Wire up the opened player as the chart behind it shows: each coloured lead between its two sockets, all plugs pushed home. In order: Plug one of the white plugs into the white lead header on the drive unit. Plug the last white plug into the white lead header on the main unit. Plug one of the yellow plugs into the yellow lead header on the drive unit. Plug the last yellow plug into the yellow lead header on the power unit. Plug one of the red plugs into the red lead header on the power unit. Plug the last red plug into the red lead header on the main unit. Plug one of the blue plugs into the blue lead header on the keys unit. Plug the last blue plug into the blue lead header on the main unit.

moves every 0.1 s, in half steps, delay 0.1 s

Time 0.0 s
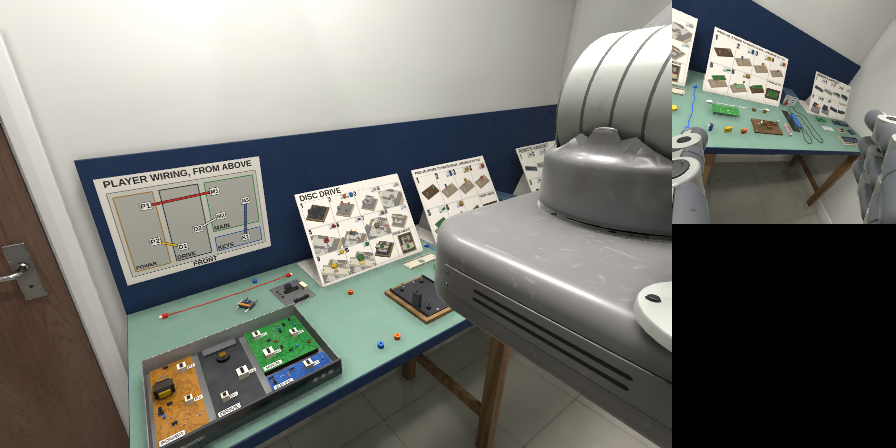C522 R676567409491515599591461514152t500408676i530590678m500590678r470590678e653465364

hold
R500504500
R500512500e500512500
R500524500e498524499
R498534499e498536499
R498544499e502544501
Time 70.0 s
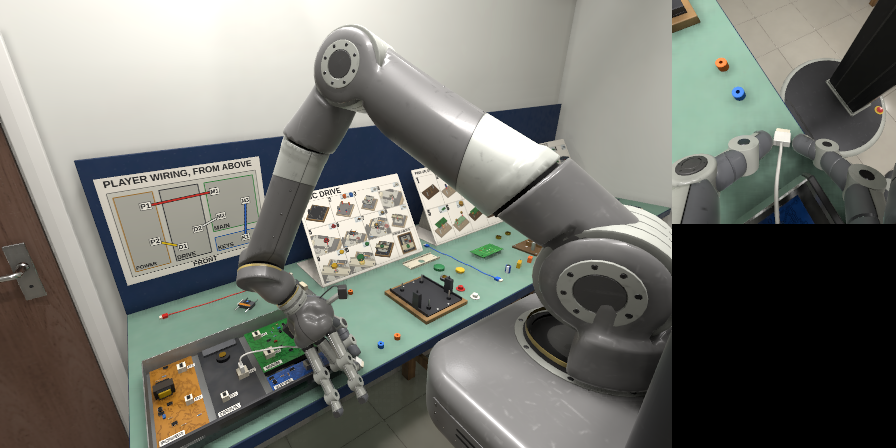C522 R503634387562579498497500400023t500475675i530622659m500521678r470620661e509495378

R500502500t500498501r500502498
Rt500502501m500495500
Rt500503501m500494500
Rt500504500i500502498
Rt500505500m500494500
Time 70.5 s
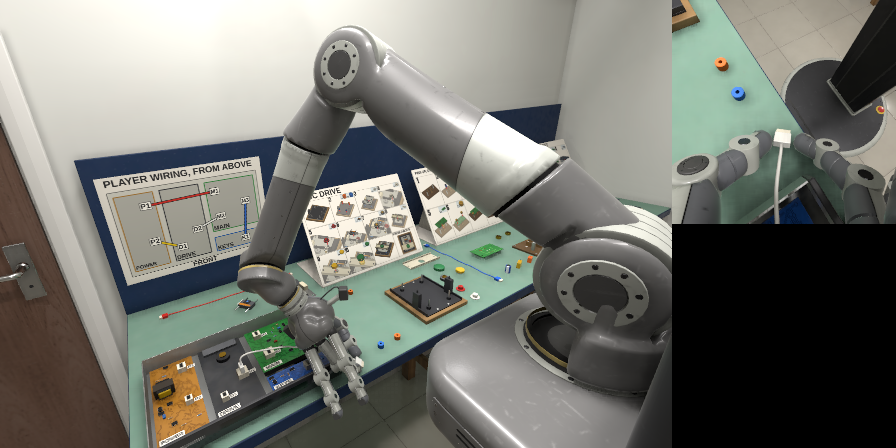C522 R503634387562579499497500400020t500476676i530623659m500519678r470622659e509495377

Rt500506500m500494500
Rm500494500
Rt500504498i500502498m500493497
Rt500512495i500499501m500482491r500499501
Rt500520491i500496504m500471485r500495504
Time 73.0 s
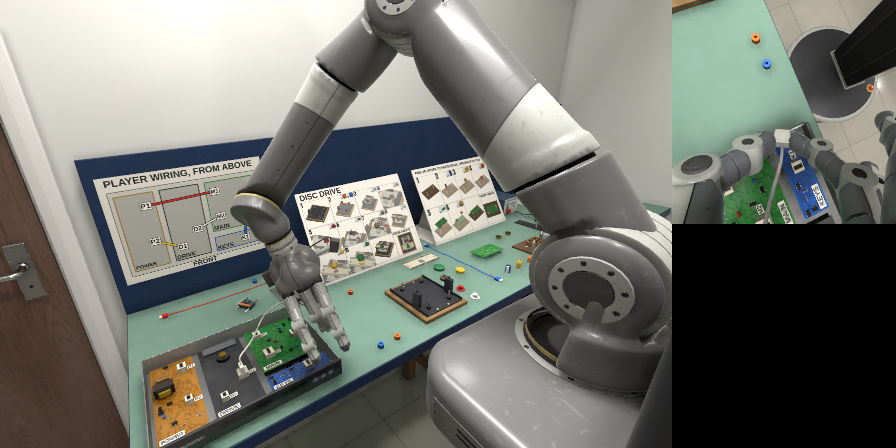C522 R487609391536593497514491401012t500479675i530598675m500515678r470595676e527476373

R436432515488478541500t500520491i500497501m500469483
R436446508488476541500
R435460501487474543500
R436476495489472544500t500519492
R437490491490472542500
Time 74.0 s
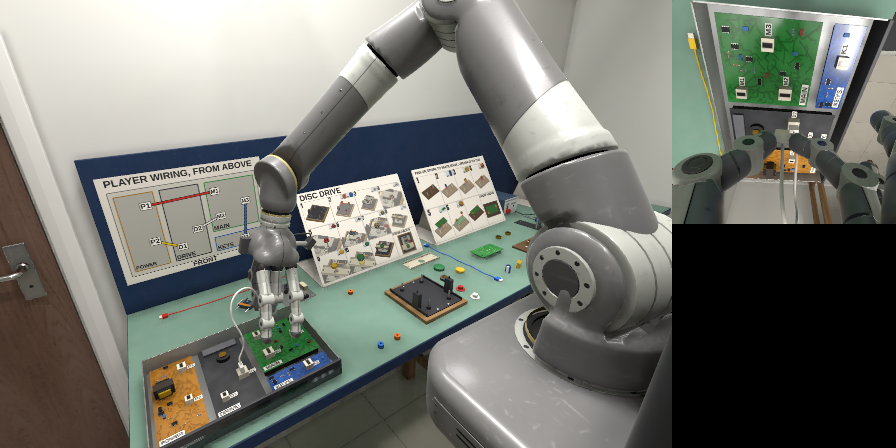C522 R457605391478596484557499418011t500480675i530595676m500515678r470595676e546474384

R502570496
R503556499500500500500
R503544499
R501526498t500517493i500499501m500472486r500499501
Rt500515494m500475488
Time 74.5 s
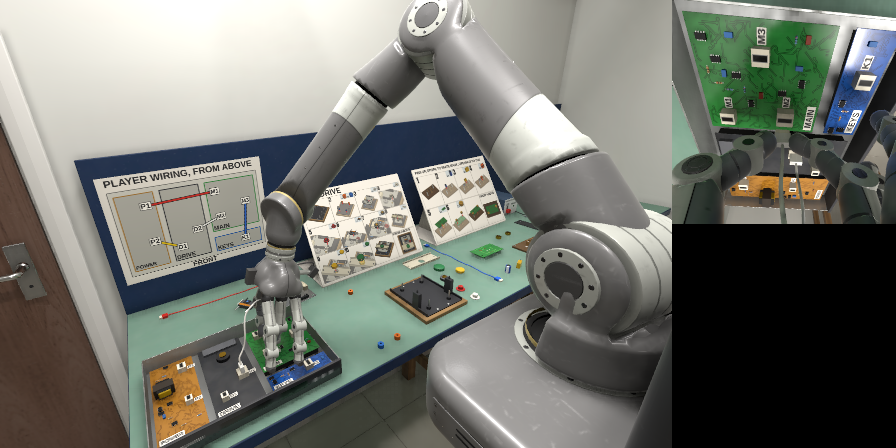C522 R457621391477596483557499417011t500480675i530595676m500515678r470595676e541482391

Rt500509497i500497501m500483493r500497501
Rt500508497i500498500m500485493r500498501
R502502501i500500499r500499500
R505508503499500497500i500502499r500501500
R509514504497500496500
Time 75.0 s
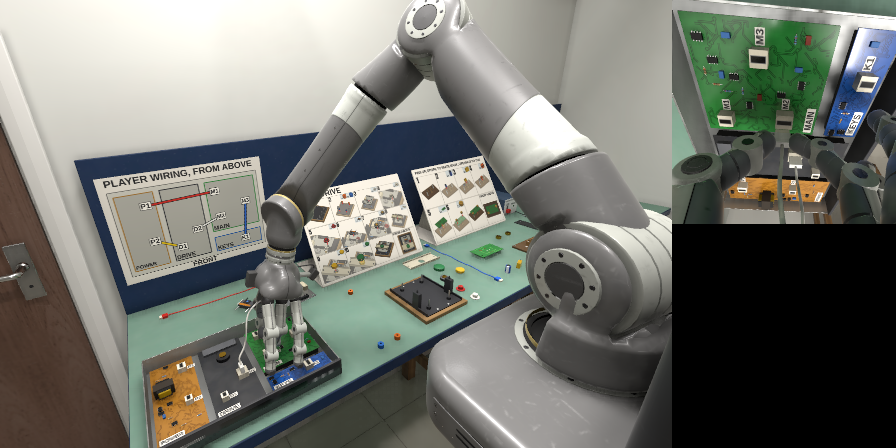C522 R457622391477596484556499417012t500479676i530593676m500515678r470593677e540483392

R505512503497500496500
R498510499
R496508496
R496506496
R498504499
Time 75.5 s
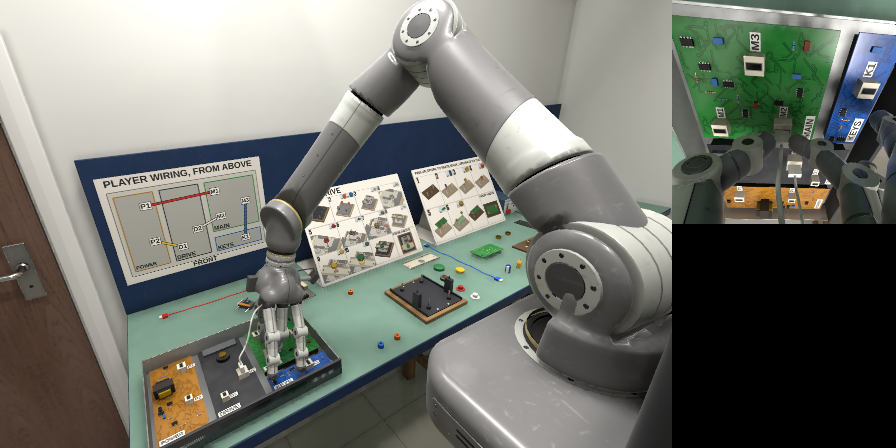C522 R457624391479596482556497417011t500480675i530594676m500514677r470594677e538485393

R498506499m500487495r500501499
R500508500t500509497m500486495
R500510500t500511496m500483493
Rt500513495m500480491
Rt500515494m500477489
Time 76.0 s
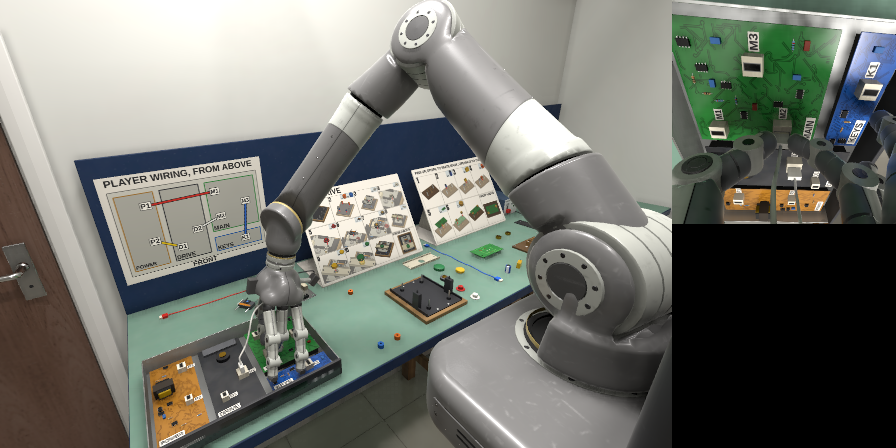C522 R457626391479596482556497417010t500480675i530594676m500513677r470594676e538486393

Rt500517493m500474487
Rt500519492m500471485
hold
R500508500
R500512500
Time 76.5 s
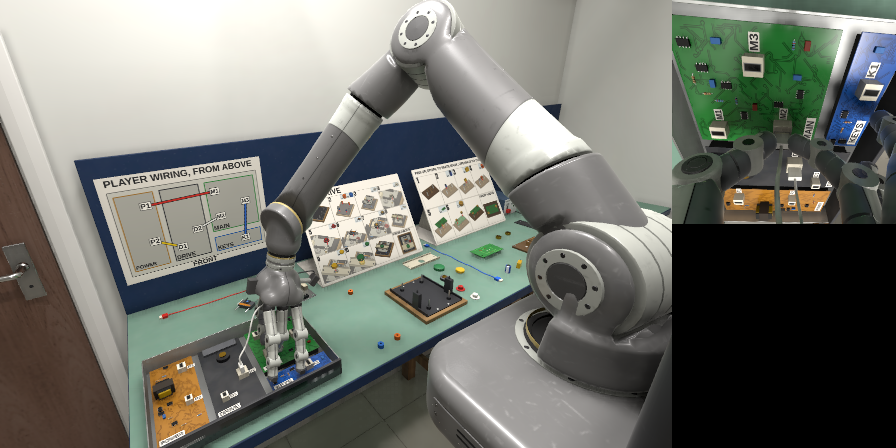C522 R457626391479596482556497417010t500480675i530594676m500514677r470595676e538486394

R500514500
R500516500
hold
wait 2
R500504500
R502498501
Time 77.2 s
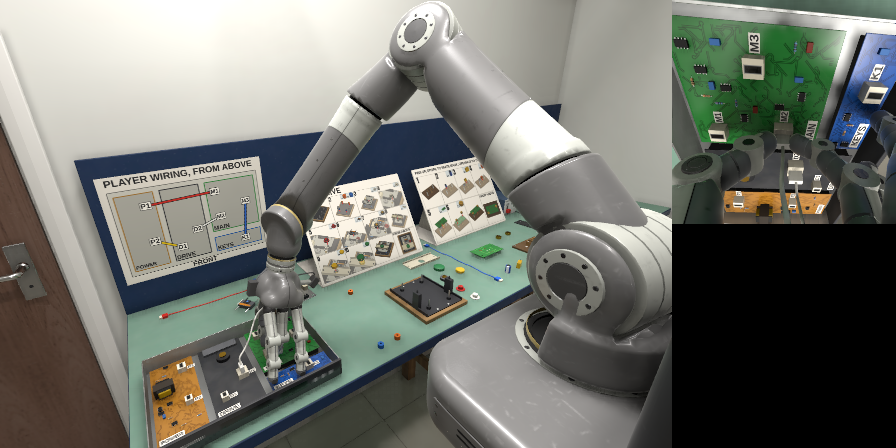C522 R457627391479596483556498417011t500480675i530594676m500515677r470595676e537487394

R502498501
hold
Rt500517494m500472487r500499500
Rt500514495i500499501m500476490r500499501
Rt500509497i500498501m500483494r500498501
Rt500508497i500499501m500485494r500499501
R500502500t500506498m500488496
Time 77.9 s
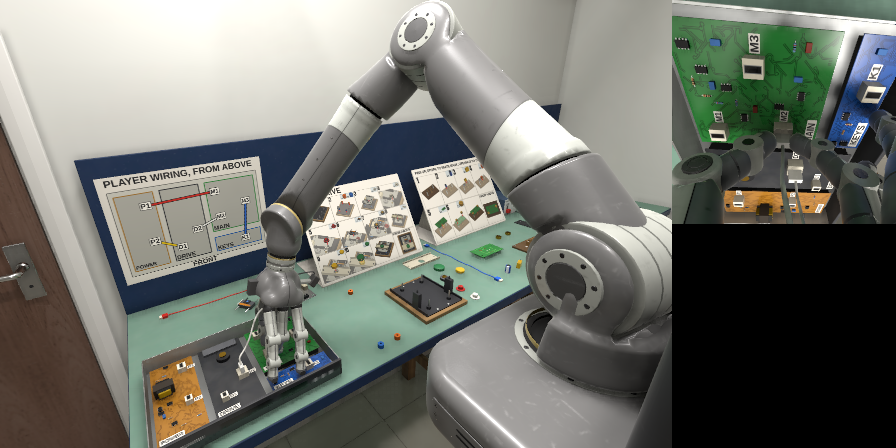C522 R457626391479596482556497417013t500480675i530593677m500516678r470593677e538487394

Rt500502499i500501500m500496498r500501500
Rt500499500m500501500
Rt500498500m500502500
Rt500497500m500503500
R500502500t500496500m500503500
Rt500494500i500515492m500507500r500515492
Rt500497500i500521488m500505500r500521488
Ri500521487r500522486
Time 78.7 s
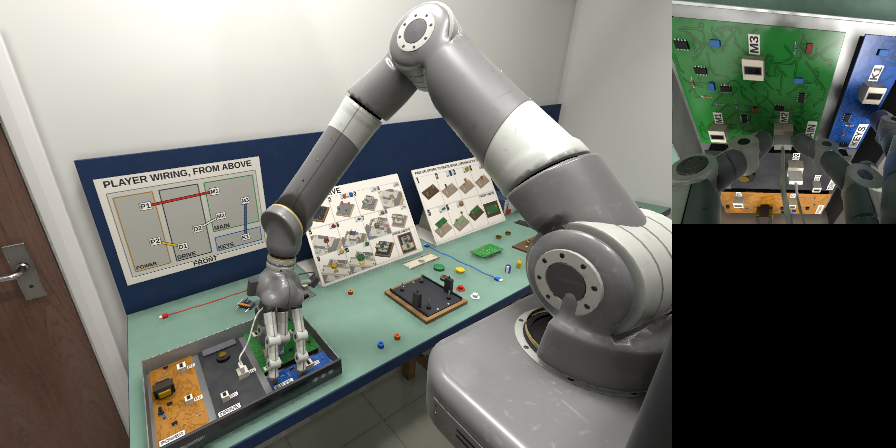C522 R457627391479596482556497417023t500475676i530598675m500521678r470597675e537487394

Ri500518487r500515489
R504496497t500499500i500517487m500502500r500510492
R506482496i500519485r500506495
R510466498t500496500i500519485m500504500r500504497
R517452502t500493500i500519484m500507500
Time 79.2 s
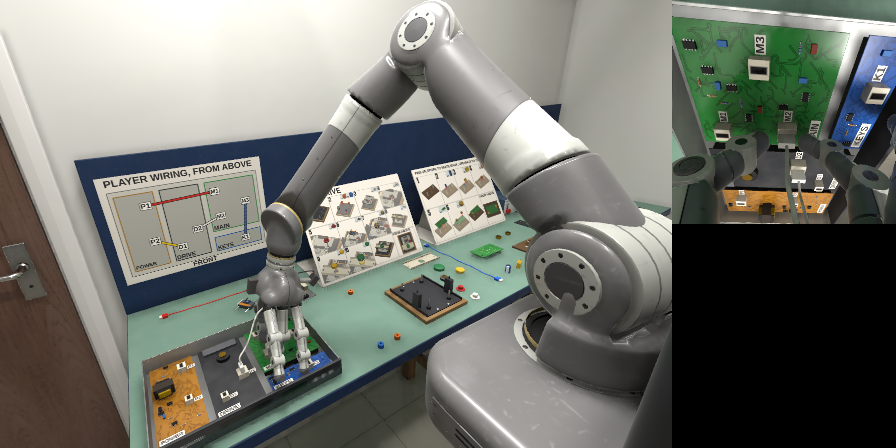C522 R457625392478596483556498417029t500473676i530611667m500525678r470622659e538486394

R521446513t500496500i500504496m500504500r500501499
R518454513t500492500i500499501m500507500
R514464512
R506480505
R502494501t500498500i500499501
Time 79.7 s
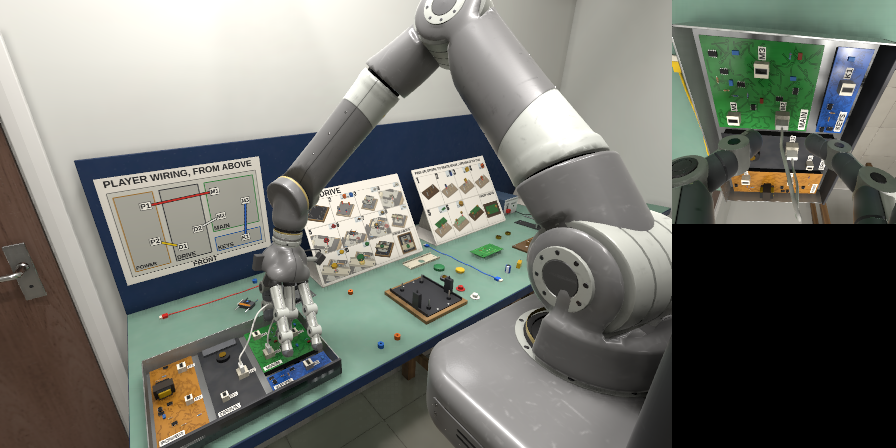C522 R462613394479596483556497417046t500464676i530626656m500533678r470624657e547479390

hold
hold
Rt500497501m500503500
Rt500484505m500516504
Rt500464505m500534504
Rt500453500m500546499
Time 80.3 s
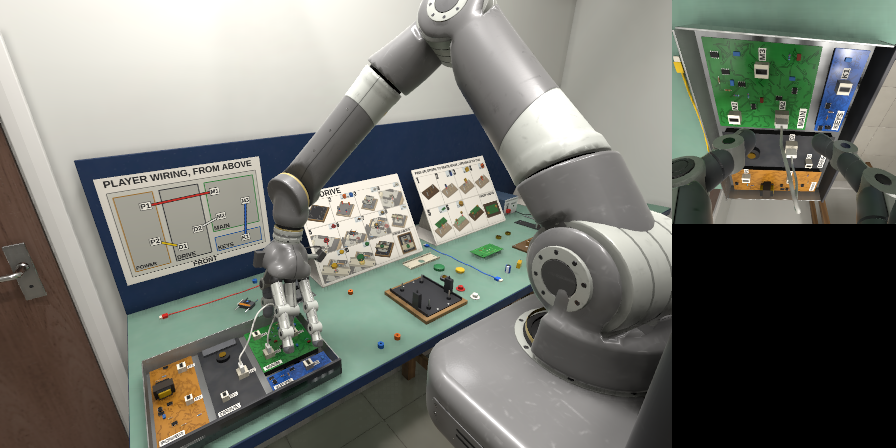C522 R462612394479596482556497417068t500454679i530625656m500545681r470624657e547479390

Rt500461496
Rt500478495m500523495
Rt500489497
Rt500492497
Rt500495499
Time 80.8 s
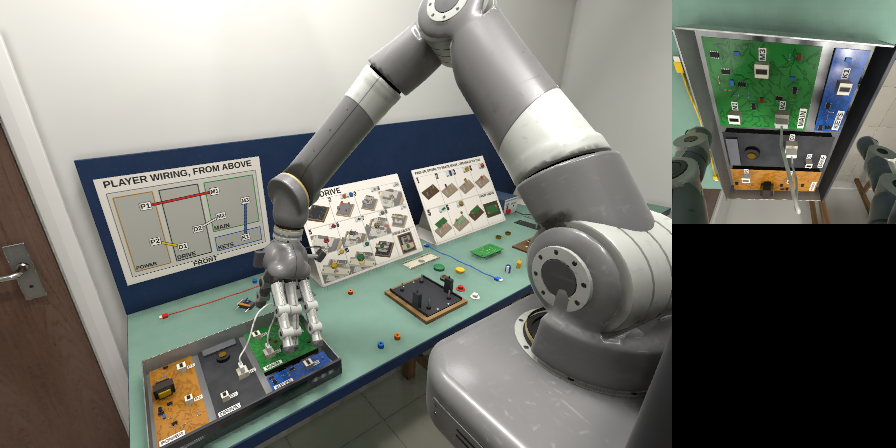C522 R462612394479596482556497417152t500410677i530625656m500590678r470624657e547479390

R512496508t500501500m500498501e519502512
R531486522t500507503i500497503m500489504r500498502e546504521
R552476539t500504500i500500501m500496500r500501500e564500519
R563472554500502500500t500509499m500491499e575498515
R544476564505506498500t500508498m500493498e550496507
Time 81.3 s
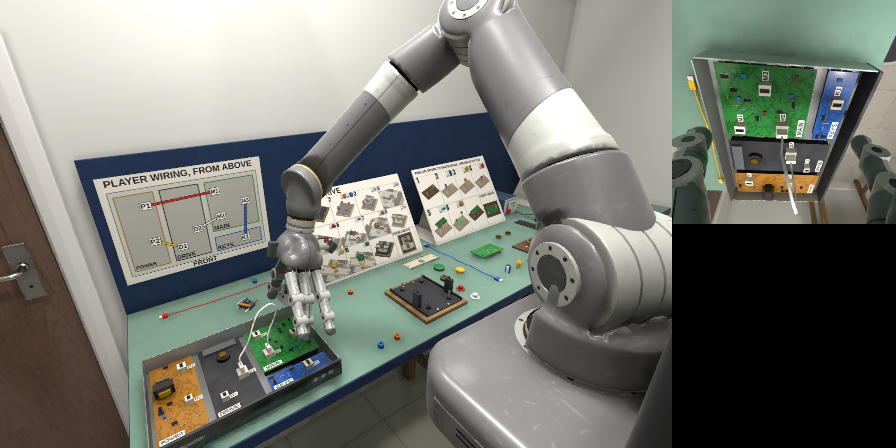C522 R470608401479596483556497417147t500412678i530625657m500583680r470625657e556479393

R510488574512514495500t500508499m500491499
R474498579517522493500t500508499m500490499
R455504580521526495500t500508499m500489499
R449508580521532495500t500507499m500489500
R448510577518538496500t500507499m500487500
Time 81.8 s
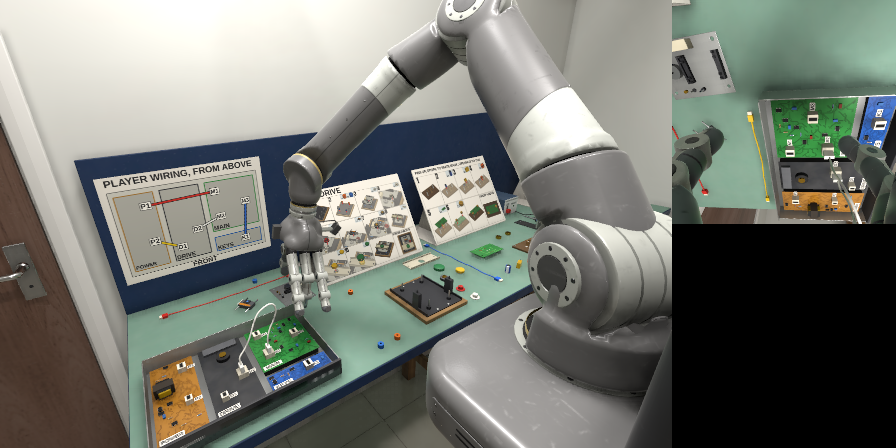C522 R468607422481598499540507409118t500426676i530623658m500567678r470624658e555478393

R452514561511546496500t500507500m500487500
R464516536499554497500t500508500m500488500
R475518514492560498500t500509500m500488497
R480518504487562498500t500510500m500488492
R482518500486560497500t500510500m500490490
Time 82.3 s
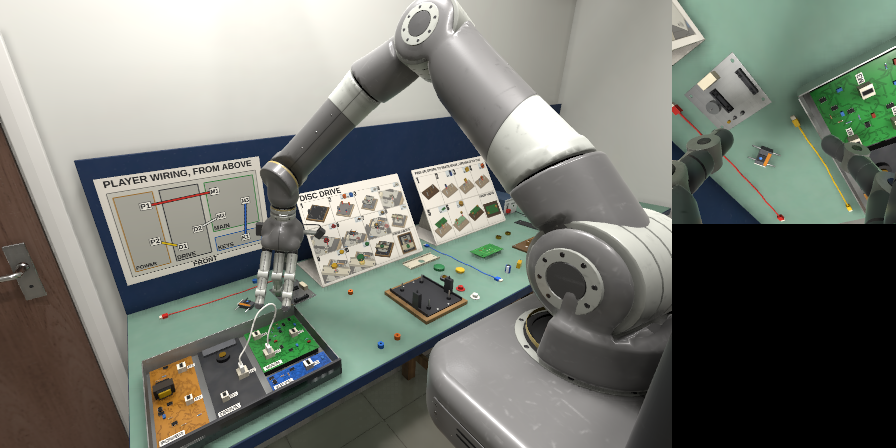C522 R458611433487599507492506400088t500436676i530623658m500547676r470624658e539484392

R484520501486560497500t500510500m500494492
R484520501487560496500t500510500m500495493
R485518499487560494500t500509498m500495493
R485518499487560494500t500512490m500496494
R484520501487560494500t500512486m500496496
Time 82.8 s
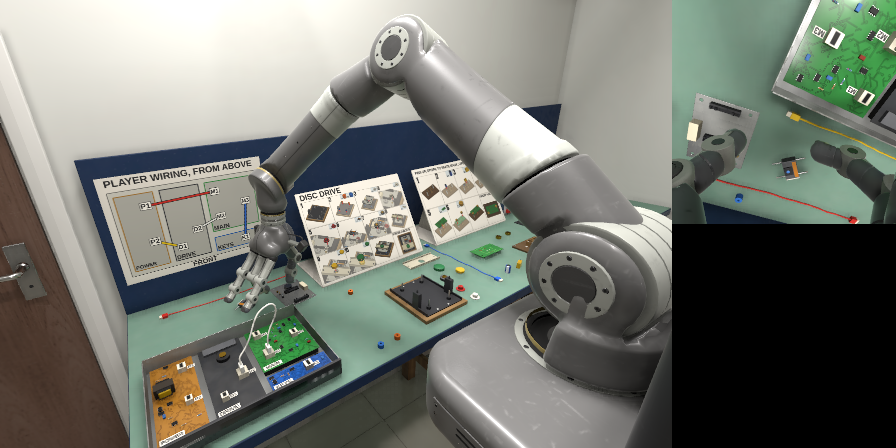C522 R454616433493600499438495422061t500450675i530623658m500535662r470624658e530490393

R484518501488560492500t500512485m500496499
R485518499489560490500t500510490m500495500
R486524497491554491500t500508495m500495500
R490534497493544492500t500505499
R498540495495528493500t500497505i500501499m500497499r500500499
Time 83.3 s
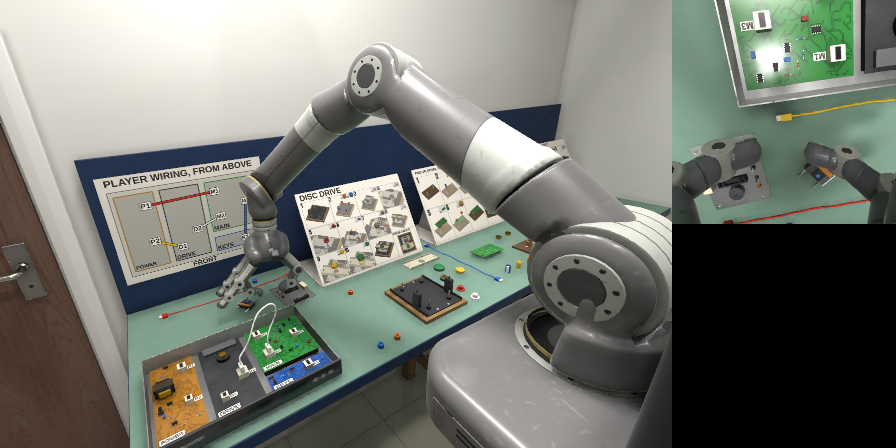C522 R450622433498600491406495467037t500468657i530623658m500529660r470624658e520499393

R502542492499512497500t500499503i500498501m500490496r500498502
R504532493t500501499i500502498m500499500r500501499
R504514496t500504497i500504496m500502501r500504496
Ri500503497
Ri500505496
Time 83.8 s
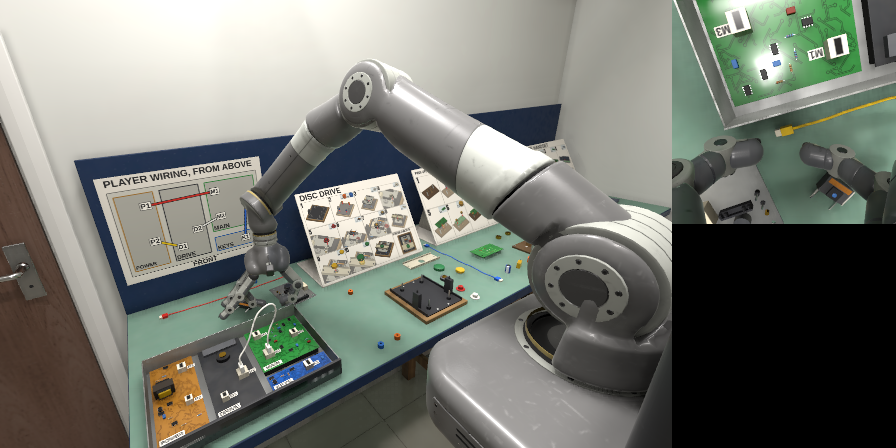C522 R450630431500599490403497476033t500469658i530621660m500526659r470622660e517504394

Ri500503497r500505496
R498510499t500501500
R495530497i500505496r500503497
R496538496i500505496
R497530496
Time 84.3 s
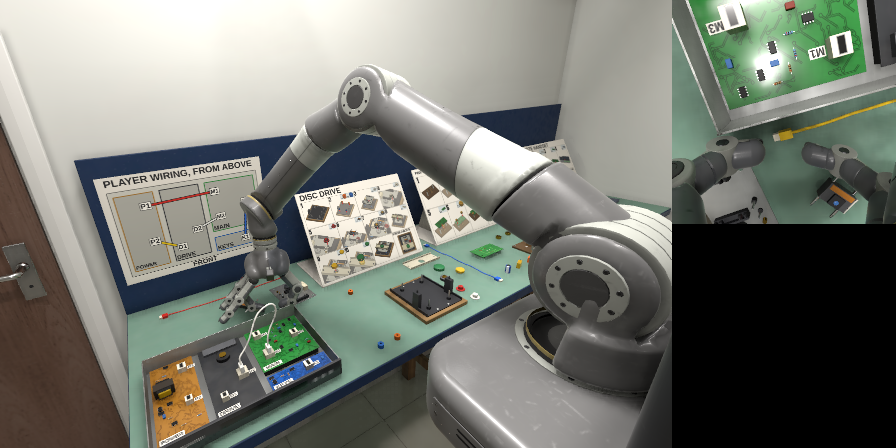C522 R450634431500599490403497475033t500471658i530623659m500527660r470625656e516506394

R499522497i500501499
R500518500
R500514500
R500506500
hold
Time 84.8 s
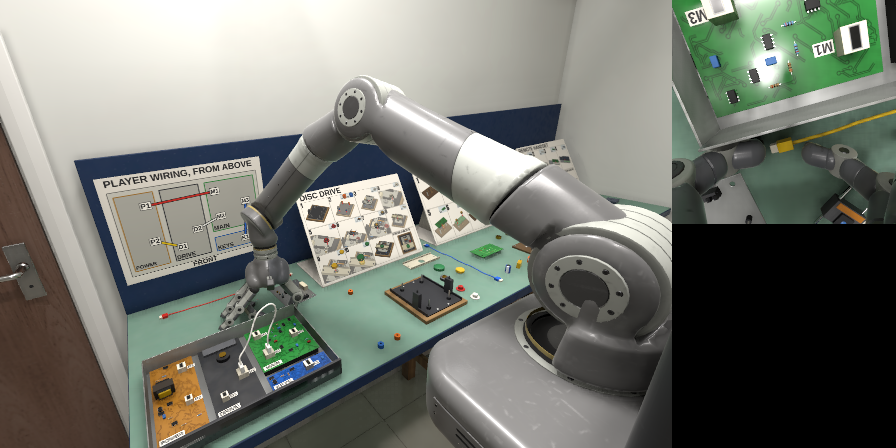C522 R450639431500599490403497475032t500471657i530623658m500527660r470625656e515509395

Rt500504501m500496501
hold
Rt500504501m500495500
Rt500503500m500495500
Rt500503500m500495500
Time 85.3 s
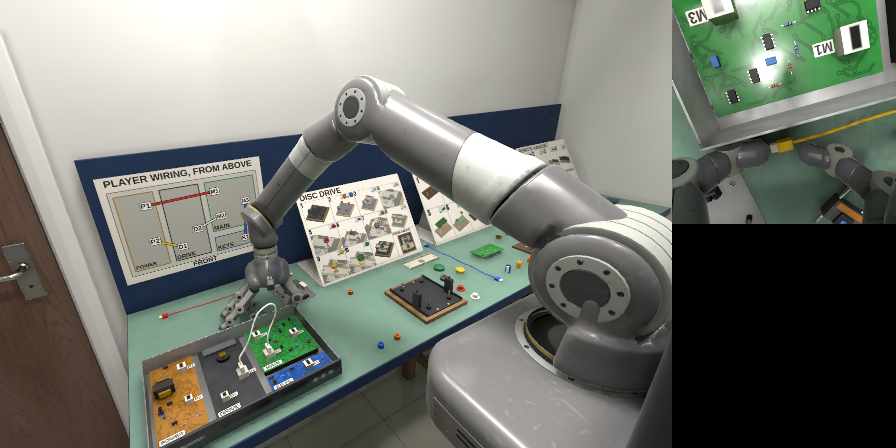C522 R450639431500599490403497475024t500475658i530623658m500522660r470625656e515509395

Rt500503500m500495500
Rt500503500m500495500
Rt500499500m500499500
Rt500501499i500500499m500496498r500498502
Rt500503499i500498502m500494497r500493506
Ri500497503r500493506
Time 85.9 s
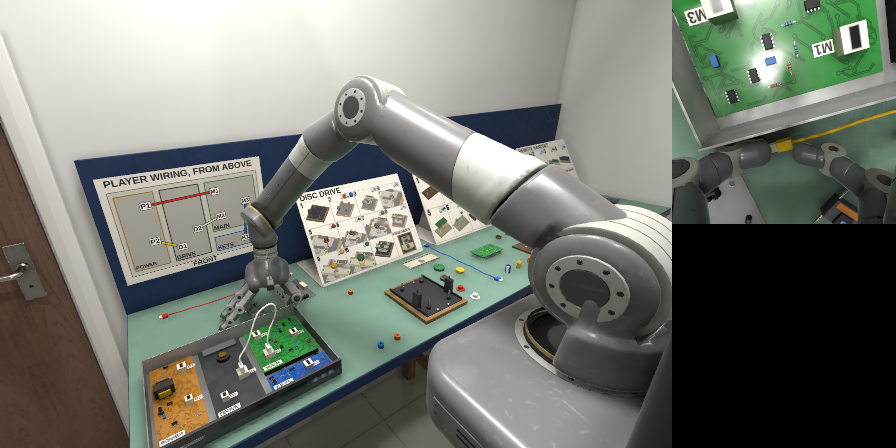C522 R449639431500599490403497475018t500476657i530621660m500517660r470624657e515509395

Ri500498502r500493506
Ri500497502m500495498r500493505
R500494500t500504499i500496503m500494498r500493505
R500488500t500505498i500497502m500493497r500493505
R503482499t500506498i500499501m500492497r500492505
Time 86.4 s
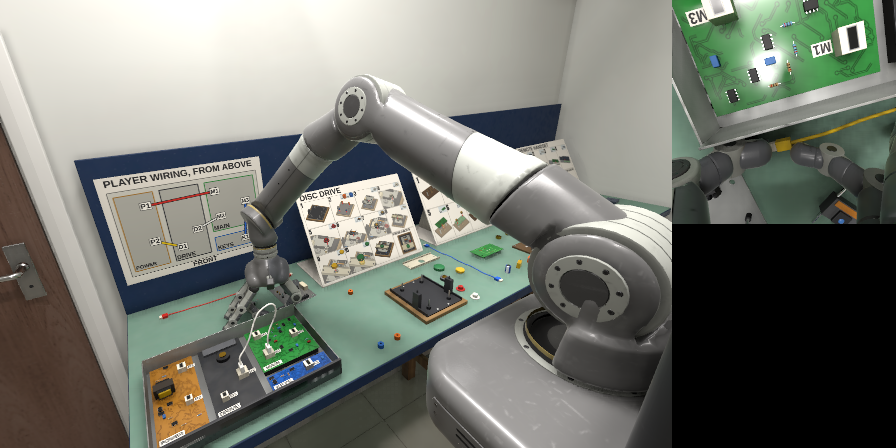C522 R449638431499599490403497475016t500477658i530613667m500516659r470614665e515509395

R501478498t500504498i500499501m500494498r500492505
R500476500m500495498r500492505
R500478500t500504498m500495498r500493504
R500486500i500501499
Rr500498501
